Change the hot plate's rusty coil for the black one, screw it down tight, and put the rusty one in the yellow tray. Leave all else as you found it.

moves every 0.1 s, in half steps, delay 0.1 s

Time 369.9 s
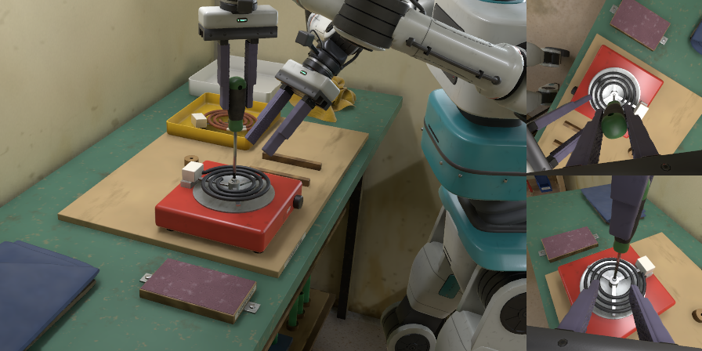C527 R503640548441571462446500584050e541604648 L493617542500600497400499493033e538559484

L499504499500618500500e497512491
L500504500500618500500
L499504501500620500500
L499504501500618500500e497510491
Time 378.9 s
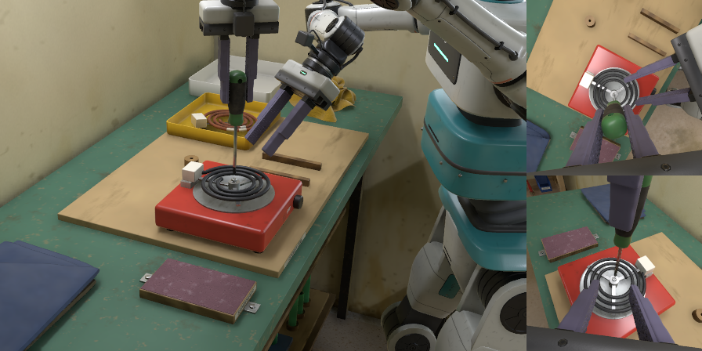C527 R503640548441571462447500585050e541604648 L493614542499600504597500525033e546544486

L499522501499484499500
L499520501500528500500e496508501
L500510500500580500500
L500504500500608500500
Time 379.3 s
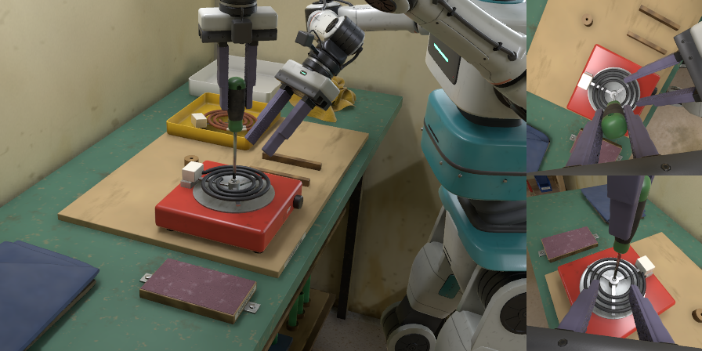C527 R503640548441571462447500585050e541604648 L493617542501600503600499503033e545547486

L500504500500618500500e486524494
L501504499500620500500
L501504499500620500500
L499504499500618500500e490520501
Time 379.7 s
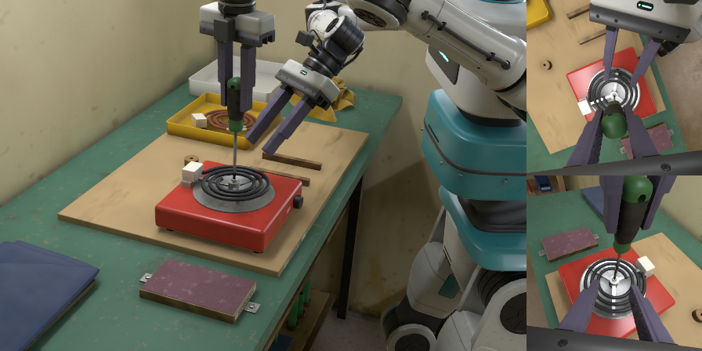C527 R503640548441571462447500584050e541604648 L493617542502600501566499425033e542552485

L499504499500618500500
L500504500500620500500e492516500
L499504499500620500500
L499504499500620500500e493514498
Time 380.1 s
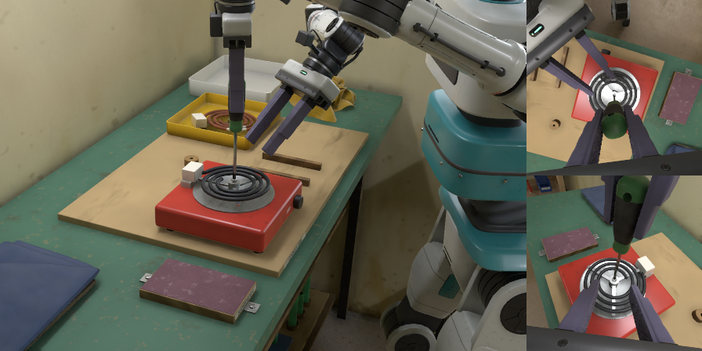C527 R503640548441571462446500584050e541604648 L493617542503600499483499402033e540555485

L499506499500620500500
L499506499500620500500e496514496
L499506499500620500500
L500506500500620500500
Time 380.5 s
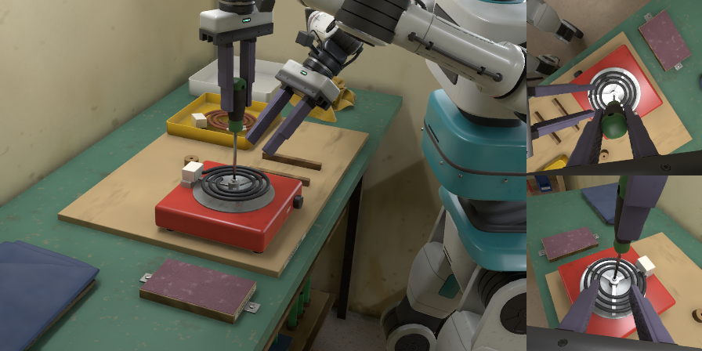C527 R503640548441571462447500585050e541604648 L493618542501600497407499462033e539558485

L500506500500620500500e498512489
L499506499500620500500
L499506499500620500500e496512490
L500506500500620500500
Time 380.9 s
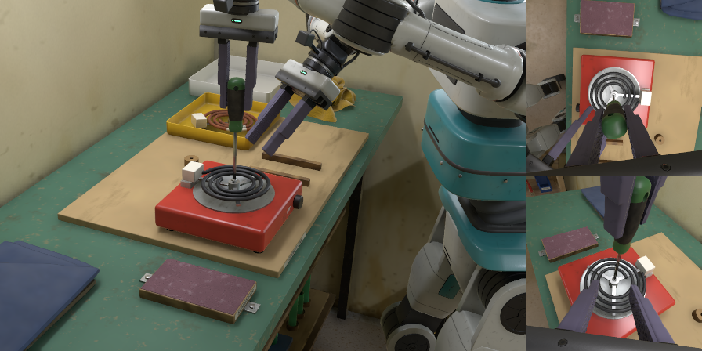C527 R503640548441571462447500584050e541604648 L493618542498600498408499539033e538560483

L500506500500620500500
L500506500500616500500e497510491
L499504499500604500500
L499496499
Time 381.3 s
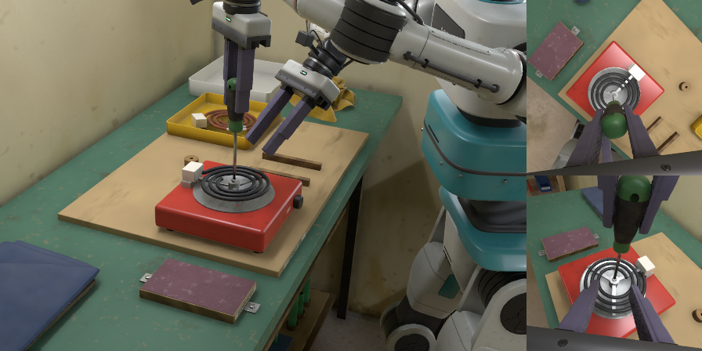C527 R503640548441571462447500585050e541604648 L493618542497600500472499596033e537563481

L499488499500502500500
L500482500500452500500
L501484501500416500500e505482509
L500490500500396500500e505480511
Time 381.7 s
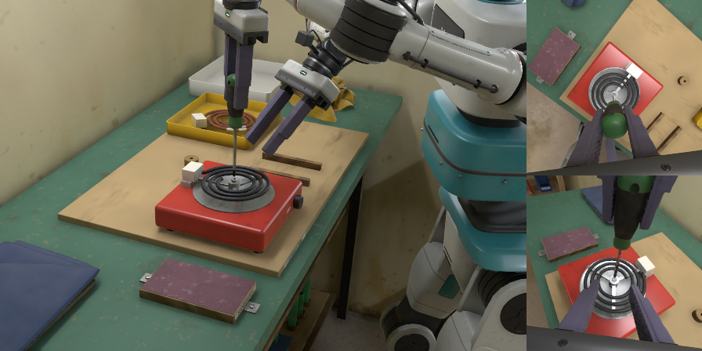C527 R503640548441571462447500585050e541604648 L493615542497600499434499576033e538561482

L500496500500388500500e504486510
L500500500500384500500
L503500500500382500500e503490509
L503500500500382500500e505484509
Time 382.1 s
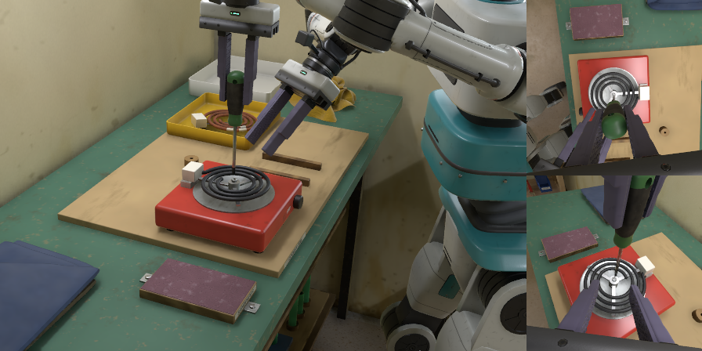C527 R503640548441571462447500584050e541604648 L493615542499600497400499509033e539558484

L500500500500382500500
L500500500501382499500e504488507
L501500501501382499500
L500498500500382500500
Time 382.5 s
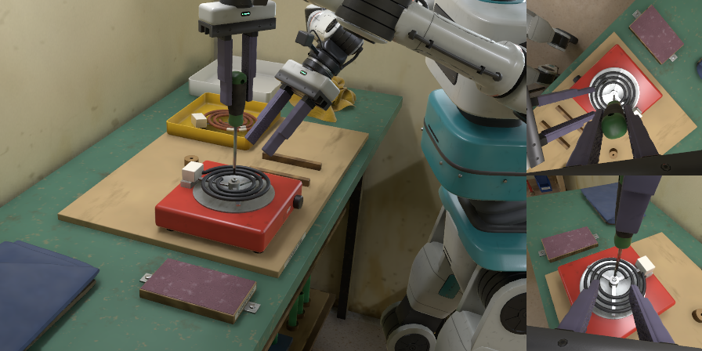C527 R503640548441571462447500584050e541604648 L493615542501600498431499428033e540556486

L500498500500382500500e507484504
L500500500500382500500
L501500501500380500500
L500500500500380500500e508484500
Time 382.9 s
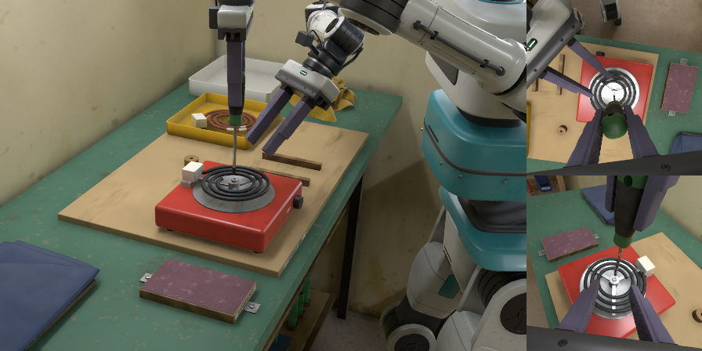C527 R503640548441571462447500584050e541604648 L493615542503600500525499403033e541553486

L500498500500382500500
L500498500500382500500e510480499
L499500501501382501500
L499500501501382501500e514476500
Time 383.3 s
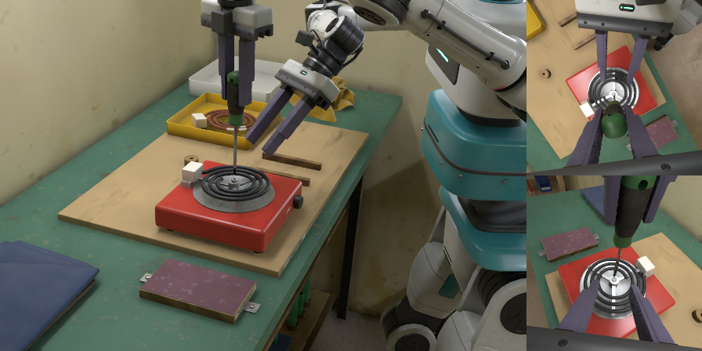C527 R503640548441571462446500584050e541604648 L493615542501600502591499459033e543549486

L500500500501384499500
L500498500501390499500
L500498500500404500500e512478507
L500500500500442500500
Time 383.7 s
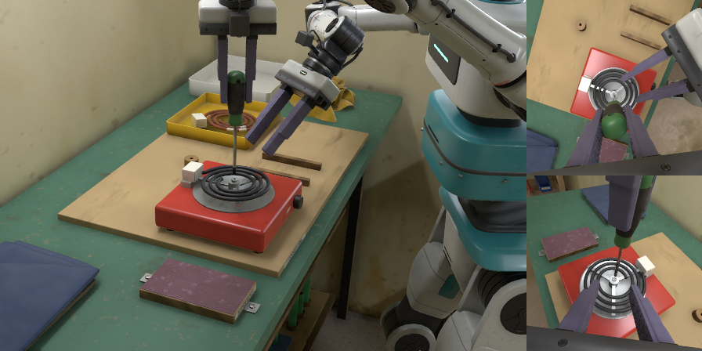C527 R503640548441571462447500585050e541604648 L493615542500600503596499528033e546544487

hold
hold
L499498499500500500500
L500500500500498500500
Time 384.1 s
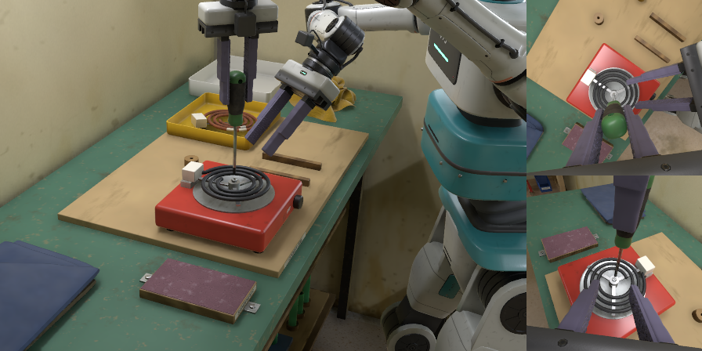C527 R503640548441571462447500584050e541604648 L493614542500600503593499536033e546544487

L500512500499488501500
L501522499
L501518499500532500500
L500508500500582500500
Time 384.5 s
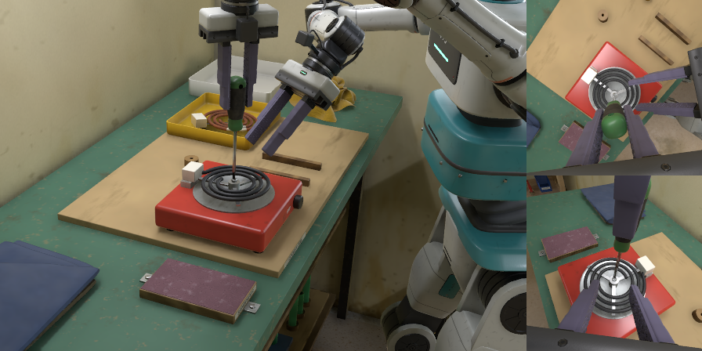C527 R503640548441571462447500584050e541604648 L493618542500600503597500523033e546545486

L500504500499608499500e487522498
L499504499499616499500
L501504499500618500500
L500504497500620500500e489520497
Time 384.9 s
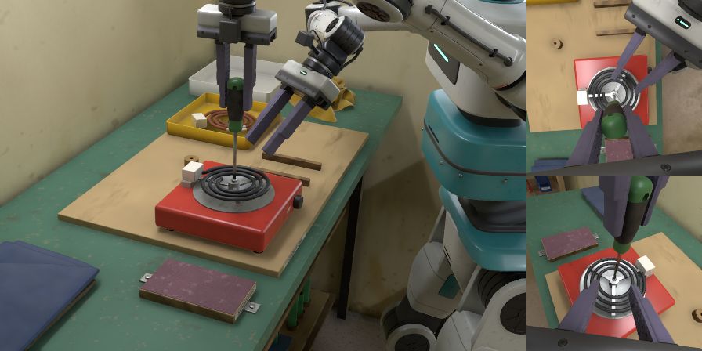C527 R503640548441571462447500585050e541604648 L493618542502600502580500440032e543550485

L500504497500620500500
L500504497500618500500
L500504497500618500500e490518501
L499504499499620499500
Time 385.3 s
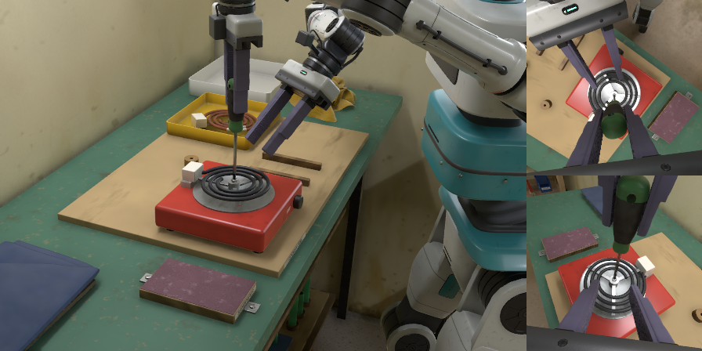C527 R503640548441571462447500584050e541604648 L493618542503600501515500401032e541554484

L500504500499620501500e493514504
L501504499499620501500
L500504497500620500500e494512497
L499504499500618500500
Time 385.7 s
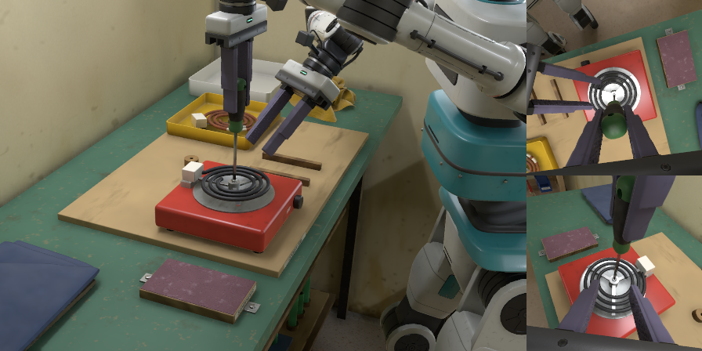C527 R503640548441571462447500585050e541604648 L493618542501600498431500427032e539557484

L499504499499618501500
L499504499499620501500e496512493
L499504499500620500500
L499504499500620500500e496512493
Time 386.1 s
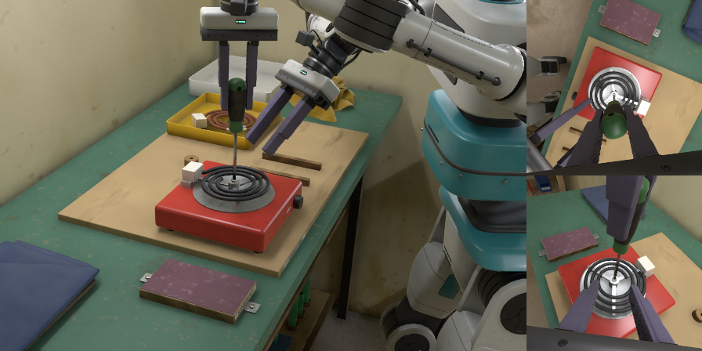C527 R503640548441571462446500584050e541604648 L493618542499600498400499508032e538560483

L499504499500620500500
L499504499499618501500e496512493
L500504500499614501500
L500502500500602500500
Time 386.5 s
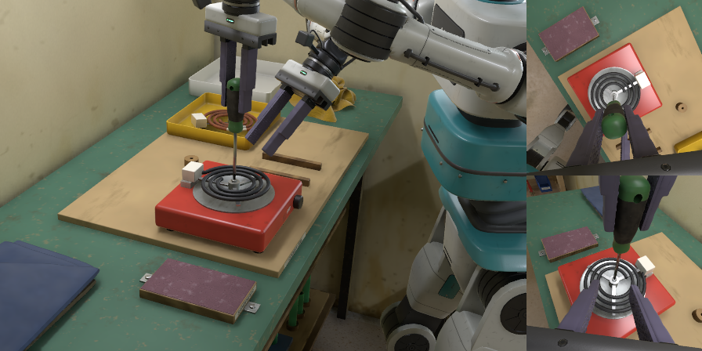C527 R503640548441571462447500584050e541604648 L493618542497600499443499582032e537563481

L499494499500556500500
L499486499500502500500e503488503
L500482500500452500500e505478509
L501484501500416500500e504484510
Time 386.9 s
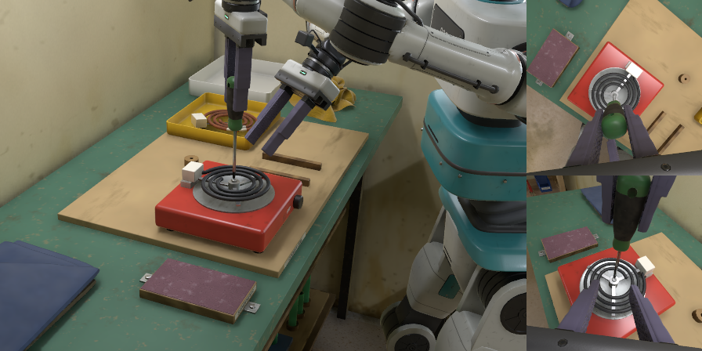C527 R503640548441571462447500584050e541604648 L493616541497600500450499587032e538561482

L500492500500396500500e504486510
L500496500500386500500e504484510
L501498499500382500500
L501500499500382500500e504488507
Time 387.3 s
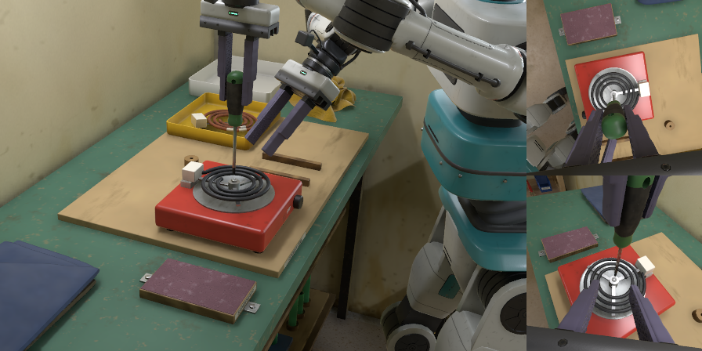C527 R503640548441571462447500584050e541604648 L493614541499600498400499510032e539559484

L500500500499382499500
L501498501500382500500e504488510
L501500501500382500500
L500500500500382500500e507486504
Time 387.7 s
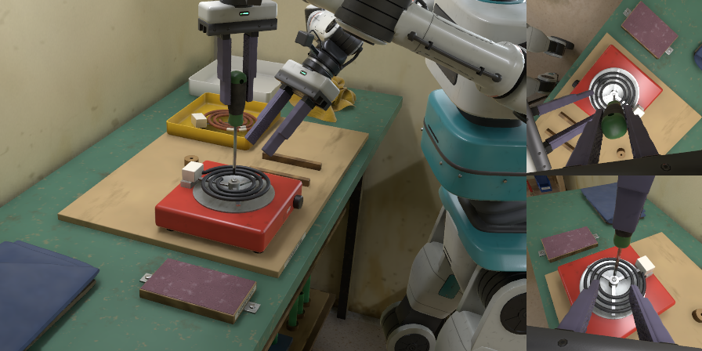C527 R503640548441571462447500585050e541604648 L493615541501600497430499428032e539556485

L500500500501382499500
L501498501500382500500
L500500500500382500500e508484500
L500500500500382500500
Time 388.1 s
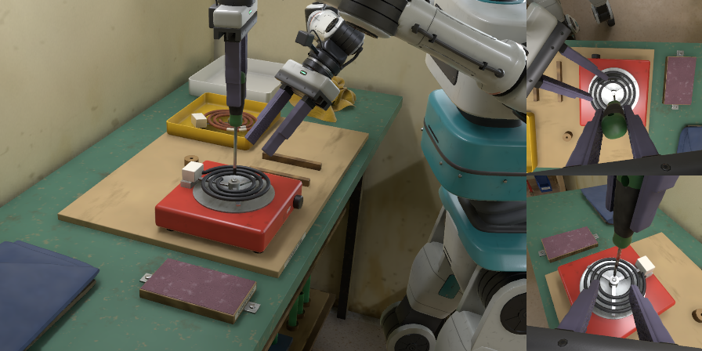C527 R503640548441571462447500584050e541604648 L493615542503600499501499400032e541553486

L500498500500382500500
L499498501500382500500e510482499
L500500500500382500500
L501500501500382500500e514476500
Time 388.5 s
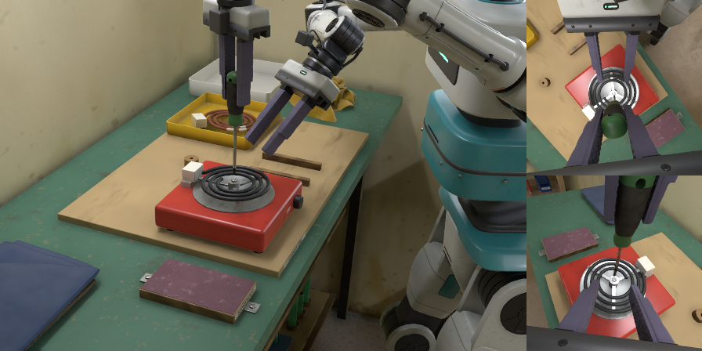C527 R503640548441571462446500584050e541604648 L493615542502600501579499438032e543550486

L500500500501382501500
L499498501500382500500e515476505
L500498500500390500500
L500498500500404500500
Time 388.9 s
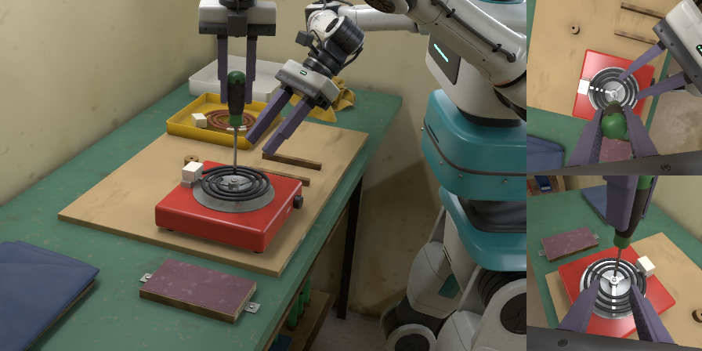C527 R503640548441571462447500584050e541604648 L493614542500600503598499521032e546544487

L500500500500442500500
hold
hold
L499500499500500500500
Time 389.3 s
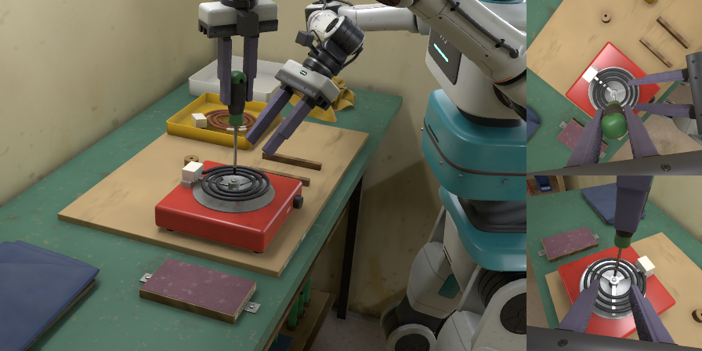C527 R503640548441571462447500585050e541604648 L493615542500600503589499545032e546543487

L500500500500504500500
L500504500500532500500e500502500
L501506501499564501500
L501504501499590501500
L500502500500608500500e486522491
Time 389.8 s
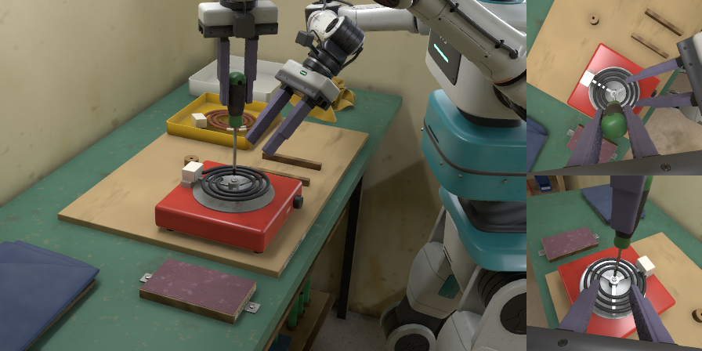C527 R503640548441571462447500585050e541604648 L493615542500600502599500513032e545546486

L500500500501616499500
L501500499500616500500
L501500499500600500500e492516500
L500500500500578500500
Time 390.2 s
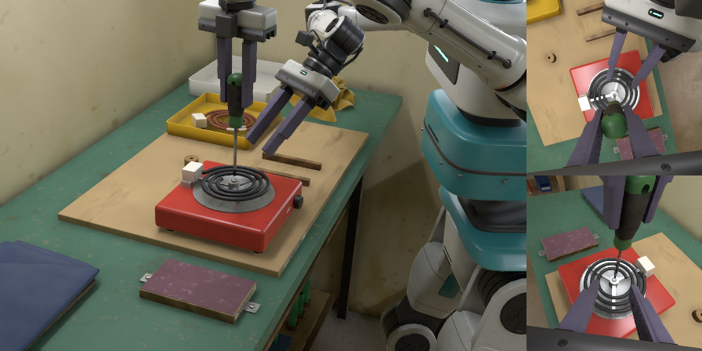C527 R503640548441571462447500584050e541604648 L493616542502600502575500434032e542550485

L501508501500546500500
L501516501500524500500
L500514500500550500500
L500508500500590500500e492514500
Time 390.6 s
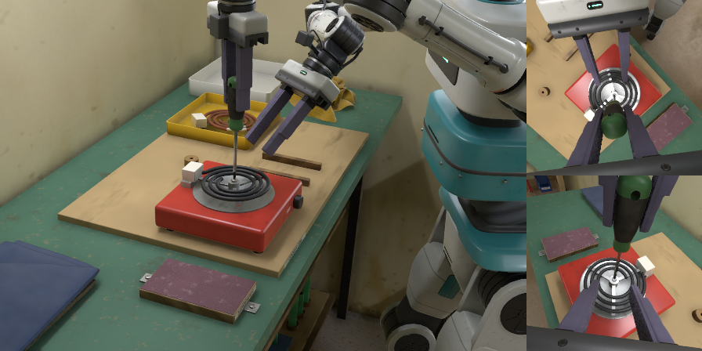C527 R503640548441571462447500584050e541604648 L493618542502600501540500408032e541553485

L500504500500610500500e493512501
L500504500500616500500
L500504500500618500500
L499504499500618500500e494514497
